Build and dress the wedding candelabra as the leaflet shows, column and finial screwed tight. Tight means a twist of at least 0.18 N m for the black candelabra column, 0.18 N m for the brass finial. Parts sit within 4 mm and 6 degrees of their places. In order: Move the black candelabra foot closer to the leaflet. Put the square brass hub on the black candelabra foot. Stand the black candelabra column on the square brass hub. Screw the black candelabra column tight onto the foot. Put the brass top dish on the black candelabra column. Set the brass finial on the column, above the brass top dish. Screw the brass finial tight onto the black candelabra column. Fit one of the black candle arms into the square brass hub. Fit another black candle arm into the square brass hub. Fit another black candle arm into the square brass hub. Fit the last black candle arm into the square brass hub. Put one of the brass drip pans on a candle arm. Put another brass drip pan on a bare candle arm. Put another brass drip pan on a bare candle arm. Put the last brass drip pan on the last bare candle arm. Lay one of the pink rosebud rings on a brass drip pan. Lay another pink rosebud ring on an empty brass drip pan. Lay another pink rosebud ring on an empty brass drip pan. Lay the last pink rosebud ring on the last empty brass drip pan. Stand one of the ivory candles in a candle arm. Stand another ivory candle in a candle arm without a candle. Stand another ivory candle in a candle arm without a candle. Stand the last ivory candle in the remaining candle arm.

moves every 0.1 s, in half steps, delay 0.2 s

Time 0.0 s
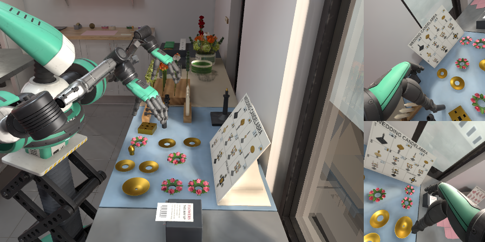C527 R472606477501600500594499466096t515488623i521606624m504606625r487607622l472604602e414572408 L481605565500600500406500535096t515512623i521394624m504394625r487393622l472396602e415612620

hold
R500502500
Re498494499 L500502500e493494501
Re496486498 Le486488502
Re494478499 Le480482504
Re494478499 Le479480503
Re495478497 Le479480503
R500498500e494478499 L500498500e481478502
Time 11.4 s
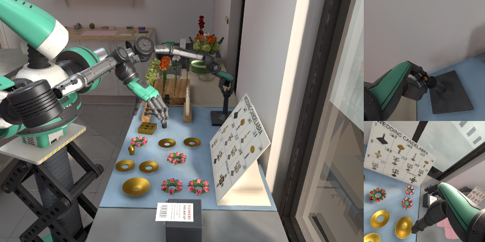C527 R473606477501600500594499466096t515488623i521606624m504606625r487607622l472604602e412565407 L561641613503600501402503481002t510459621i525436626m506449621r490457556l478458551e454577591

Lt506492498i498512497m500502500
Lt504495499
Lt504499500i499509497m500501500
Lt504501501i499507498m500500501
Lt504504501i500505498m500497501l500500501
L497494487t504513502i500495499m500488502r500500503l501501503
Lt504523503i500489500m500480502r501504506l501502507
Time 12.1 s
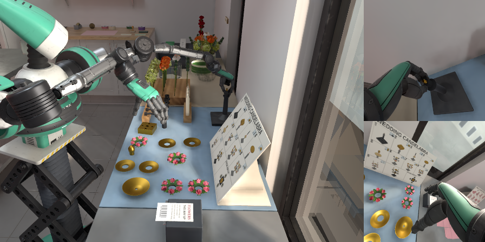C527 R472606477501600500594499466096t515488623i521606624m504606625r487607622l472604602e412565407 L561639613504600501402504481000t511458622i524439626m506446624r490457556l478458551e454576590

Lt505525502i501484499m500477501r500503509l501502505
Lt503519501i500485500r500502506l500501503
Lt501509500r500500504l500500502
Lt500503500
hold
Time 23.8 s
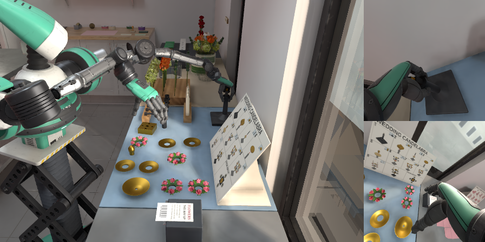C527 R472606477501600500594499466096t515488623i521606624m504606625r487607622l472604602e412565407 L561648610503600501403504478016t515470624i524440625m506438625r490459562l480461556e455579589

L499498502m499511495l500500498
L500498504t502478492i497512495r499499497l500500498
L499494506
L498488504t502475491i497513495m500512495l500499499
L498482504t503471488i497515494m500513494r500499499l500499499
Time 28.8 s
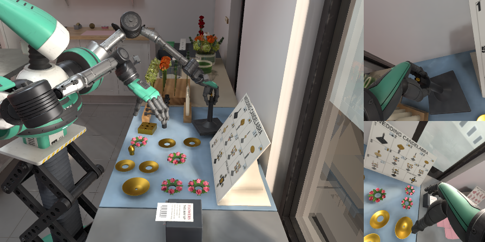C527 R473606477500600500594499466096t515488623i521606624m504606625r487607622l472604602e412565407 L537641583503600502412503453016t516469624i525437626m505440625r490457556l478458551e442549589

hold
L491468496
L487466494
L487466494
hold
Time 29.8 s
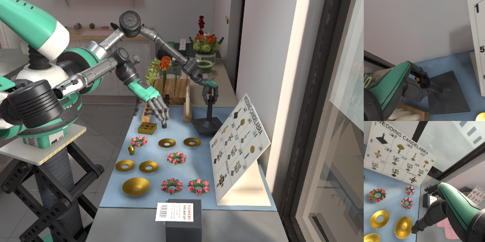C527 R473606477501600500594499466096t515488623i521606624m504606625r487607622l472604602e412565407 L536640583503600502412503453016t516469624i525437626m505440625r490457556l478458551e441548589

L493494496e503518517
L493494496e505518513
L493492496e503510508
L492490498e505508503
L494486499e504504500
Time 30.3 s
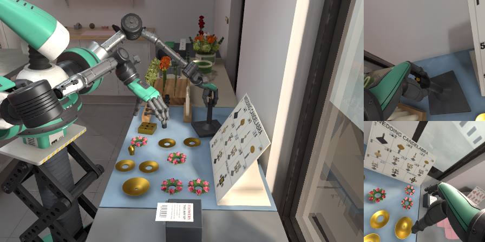C527 R473606477501600500594499466096t515488623i521606624m504606625r487607622l472604602e412565407 L536644583503600502412503453016t516470624i525437626m505440625r490457556l478458551e442552591

Le503502499
hold
hold
L496504500t502480493i497512496m500508496
Lt500493498i499504499m500503499
Lt501500500i500498500m500499500
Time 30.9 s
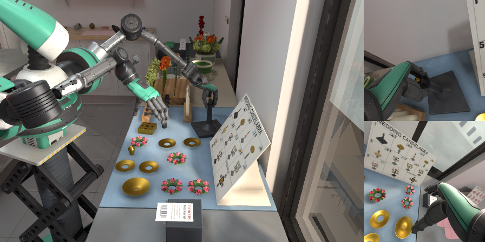C527 R473606477501600500594499466096t515488623i521606624m504606625r487607622l472604602e412565407 L536644583504600502412504453016t516470624i525438626m505441625r490457556l478458551e442552591

Lt500501500i500498500m500498500
Lt500501500i500498500m500497500
Lt500501500i500498500m500497500
Lt500504500i500493500m500493500r500501501l500501501
Lt500510500i500489499m501488500r500503503l501502503
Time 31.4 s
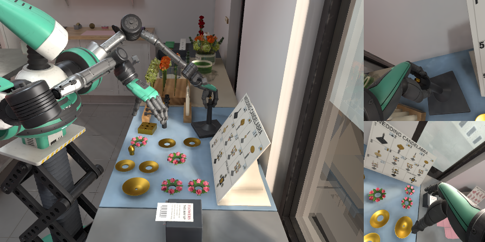C527 R472606477501600500594499466096t515488623i521606624m504606625r487607622l472604602e412565407 L536644583504600501412504453021t515473624i524436626m505438625r490457556l478458551e442552592

Lt500514500i499486499m501484500r500502506l501502505
Lt500509500
Lr500500503
Li500499500r500500502l500500502
Lr500500502
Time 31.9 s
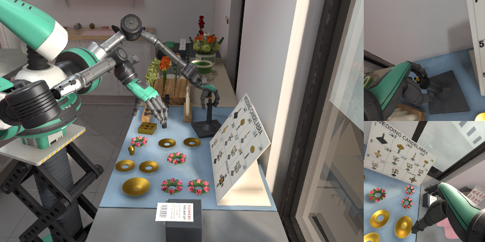C527 R472606477501600500594499466096t515488623i521606624m504606625r487607622l472604602e412565407 L535645583503600501412504453050t515486624i524420625m506421625r490460562l479461556e442553592

Lr500500502l500500502
Lr500500502l500500502
Lr500500502
Lr500500502l500500502
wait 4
L502502501
L505504503
L505504503
hold
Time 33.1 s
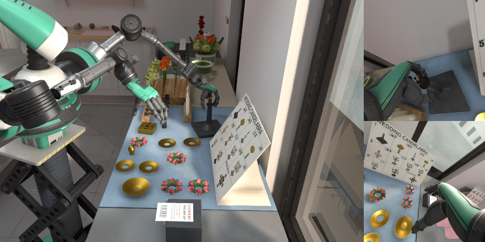C527 R472606477501600500594499466096t515488623i521606624m504606625r487607622l472604602e412565407 L536645583503600501412503453050t515486624i524421625m506420625r490460566l478461560e443553591

hold
hold
L498482499t500506500i500494500m500494500
L498460499t500511500i500489500m500489500
L500430500t500516500i500484500m500484500e475474506
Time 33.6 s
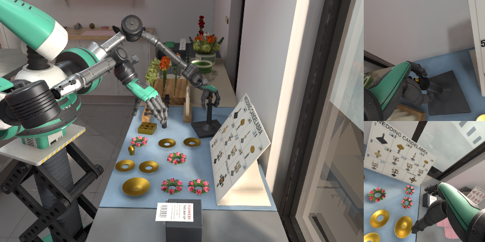C527 R472606477501600500594499466096t515488623i521606624m504606625r487607622l472604602e412565407 L536646583503600501412503453050t515486624i524421625m506420625r490460566l478461560e443553591

L496412500500504500500t500517500i500484500m500484500e465470512
L474410498500522500500e442476536
L448428497500542500500e421490561
L423456498500558500500e405508576
L408480497500566500500e399520575
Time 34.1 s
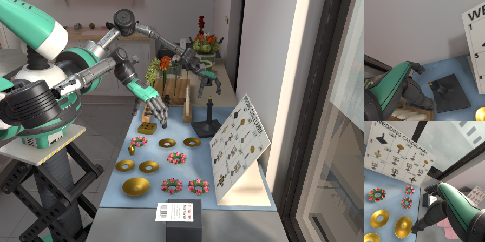C527 R472606476501600500594499466096t515488623i521606624m504606625r487607622l472604602e412565407 L533627583504600501408504462092t515507624i524400625m506400625r490460566l478461560e435548595

L401500494501568503500e399530566
L399506493501568503500e404536555
L401514494501570503500e410542547
L401518494500570500500
L402524495499570502500
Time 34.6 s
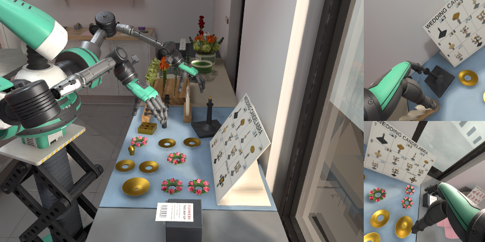C527 R472606477501600500594499466096t515488623i521606624m504606625r487607622l472604602e412565407 L509624582504600500402504518093t515507624i524400625m506400625r490460566l478461560e409552613

L402526496499570502500
L404532495499570502500
L406538496501568503500
L411544496501568503500
L412550497501568503500
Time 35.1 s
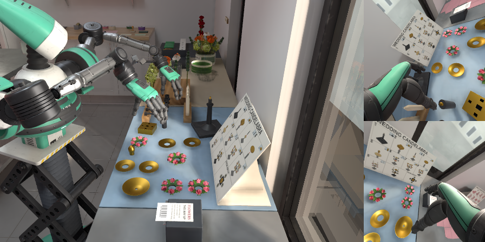C527 R472606477501600500594499466096t515488623i521606624m504606625r487607622l472604602e412565407 L484631580503600498430504571093t515507624i524400625m506400625r490460566l478461560e390565621

L418560500499568502500
L426568501501568503500
L437578500501568503500
L449584500502566501500
L467580499500560500500
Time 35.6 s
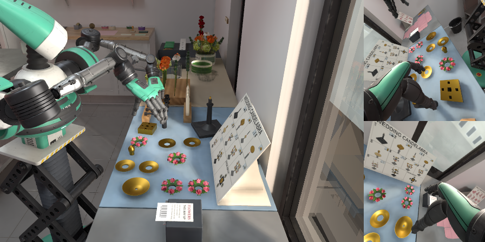C527 R472606477501600500594499466096t515488623i521606624m504606625r487607622l472604602e412565407 L462648579501600497489503599093t515507624i524400625m506400625r490460566l478461560e386574623

L482568500500550500500
L493542501502530501500
hold
hold
hold
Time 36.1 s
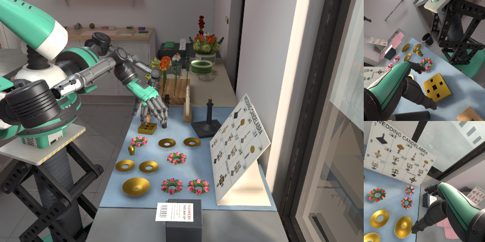C527 R472606477501600500594499466096t515488623i521606624m504606625r487607622l472604602e412565407 L457662579500600498525502597093t515507624i524400625m506400625r490460566l478461560e396578624

hold
L500500500
hold
hold
L496516503500498500500
L495536506
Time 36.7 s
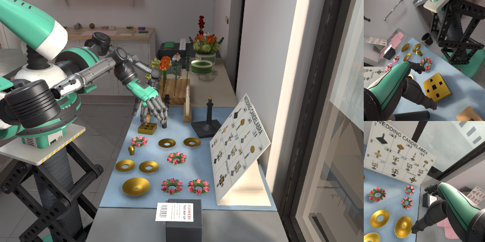C527 R472606477501600500594499466096t515488623i521606624m504606625r487607622l472604602e412565407 L457662579500600498525502597093t515507624i524400625m506400625r490460566l478461560e396578624

L497550505
L499552502500498500500
L500544500
L500532500
L500518500
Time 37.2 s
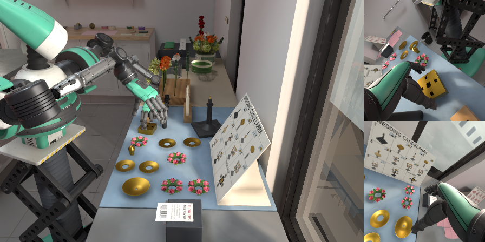C527 R472606477501600500594499466096t515488623i521606624m504606625r487607622l472604602e412565407 L456671580500600498523502597093t515507624i524400625m506400625r490460566l478461560e399580624

hold
hold
hold
Lt500495500i500506500m500506500
Lt500489500i500511500m500511500
Lt500489500i500511500m500511500
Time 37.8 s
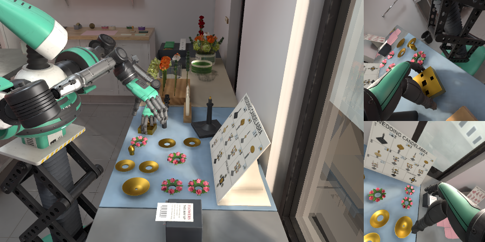C527 R472606477501600500594499466096t515488623i521606624m504606625r487607622l472604602e412565407 L456676580500600498523502597093t515507624i524400625m506400625r490460566l478461560e401581624

Lt500495500i500504500m500505500
Lt499500500m500501500
Lt500486501i499506501m500506500r500500498l501500498
Lt501471499i499514500m500513499r500500497
Lt502461496i499519500m500518498l501500497
Lm500518497r500500497l501500497
Lt502463495i499519499m500518497r500500497
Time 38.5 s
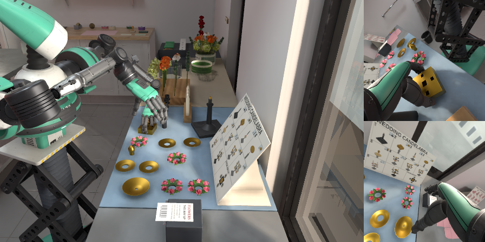C527 R472606477501600500594499466096t515488623i521606624m504606625r487607622l472604602e412565407 L456676580500600498523502597073t515497625i523410626m506409625r490460564l479461558e401581624

Lr500500497l500500498
Lr500500497l500500498
Ll500500498
L498492499t502464495i499518499r500499497l500499498
L498478499t502466496i499517499m499517497l500499498
L505462485498498499500t502467497m499516498l500499498
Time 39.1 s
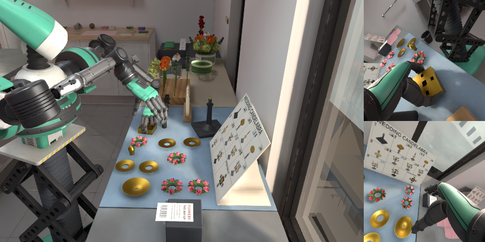C527 R472606477501600500594499466096t515488623i521606624m504606625r487607622l472604602e412565407 L456676580500600498523502597072t515497625i524410626m506410625r491460559l479461554e401581624

L517450461500494500500t502469497i499516500r499499498
L534440445500490500500t502470497i499515500m500514498l500499499
L555430447500486500500t501471498i499514500r499499499
L571426455500486500500t501472498r500498499l500499499
L579426465500486500500
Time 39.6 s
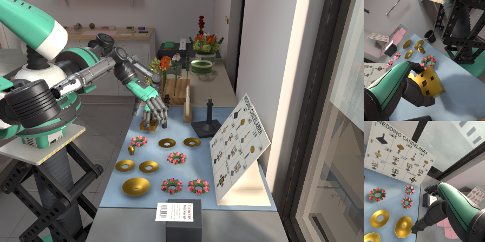C527 R472606477501600500594499466096t515488623i521606624m504606625r487607622l472604602e412565407 L463663571500600498516502599072t516497625i524410625m506410625r490459556l478459551e401580624

L583426476500486500500m500513499
L587428482500486500500
L588430488500486500500
L589432490501486498500
L591434496501486498500
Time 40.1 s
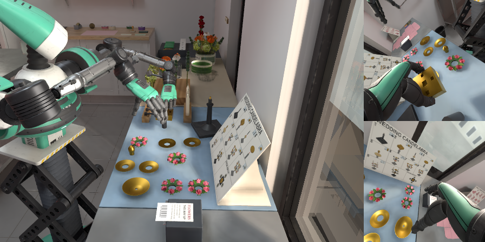C527 R472606477501600500594499466096t515488623i521606624m504606625r487607622l472604602e412565407 L485645565500600498504502600072t516497625i524410625m506410625r490457556l478458551e415585621

L593436501501486498500
L593438506500484500500
L596440509500484500500
L595446515501486498500
L598450523501486498500
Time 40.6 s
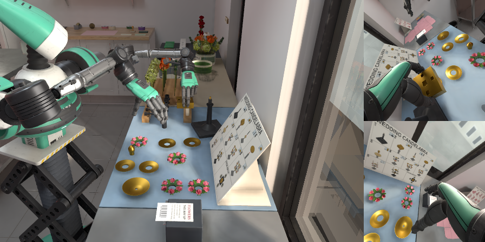C527 R472606477501600500594499466096t515488623i521606624m504606625r487607622l472604602e412565407 L507630565500600498492502600072t516497625i524410625m506410625r490457556l478458551e428589616

L596460536501486498500
L594474548501486498500e574486427
L575496557503488499500e558480432
L546516560503488499500e535486455
L521522548
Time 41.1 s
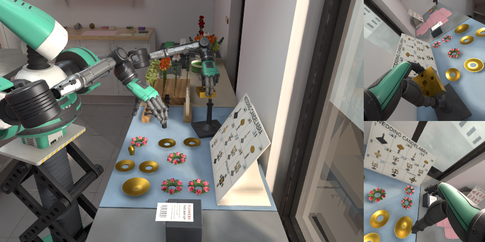C527 R472606477501600500594499466096t515488623i521606624m504606625r487607622l472604602e412565407 L532621574500600498479502598072t516497625i524410625m506410625r490457556l478458551e448591600

L506514528502496496500
hold
hold
hold
L500496500
